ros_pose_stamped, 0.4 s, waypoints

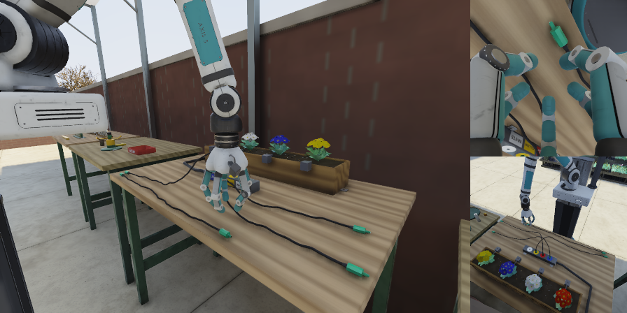R 378 -247 876, 0 3 -100, -6 100 3, 50, tips 0 -33 147, 31 -10 146, 19 27 147, -19 27 146, -32 -10 147. Base. Camera 27 -643 1119, 68 70 -22, 72 -70 -3
pose: {position: {x: 0.3776, y: -0.2467, z: 0.8762}, orientation: {x: -0.028, y: 0.999, z: 0.016, w: 0.002}}
gripper: {position: 0.0500}
thumb: {thumb_x: 0.0000, thumb_y: -0.0330, thumb_z: 0.1465}
index: {index_x: 0.0314, index_y: -0.0098, index_z: 0.1465}
middle: {middle_x: 0.0191, middle_y: 0.0268, middle_z: 0.1468}
ring: {ring_x: -0.0193, ring_y: 0.0268, ring_z: 0.1463}
little: {little_x: -0.0315, little_y: -0.0099, little_z: 0.1465}
base: {forward: 0.0000, left: 0.0000, turn_left: 0.000}

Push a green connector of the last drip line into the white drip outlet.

pose: {position: {x: 0.3440, y: -0.2704, z: 0.8347}, orientation: {x: -0.005, y: 1.000, z: -0.020, w: 0.002}}
gripper: {position: 0.0503}
thumb: {thumb_x: 0.0000, thumb_y: -0.0333, thumb_z: 0.1472}
index: {index_x: 0.0316, index_y: -0.0104, index_z: 0.1471}
middle: {middle_x: 0.0190, middle_y: 0.0268, middle_z: 0.1469}
ring: {ring_x: -0.0196, ring_y: 0.0275, ring_z: 0.1467}
little: {little_x: -0.0318, little_y: -0.0102, little_z: 0.1470}
